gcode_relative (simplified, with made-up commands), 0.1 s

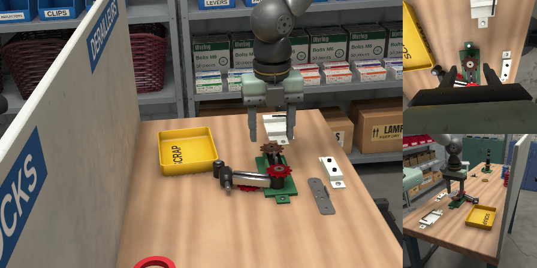R 521 -46 75, 0 0 -100, -100 0 0, 60. Camera 662 826 529, 0 -89 -46, -100 4 -6

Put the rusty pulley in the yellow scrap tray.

G91 G1 X0.1 Y-0.3 Z-4.1
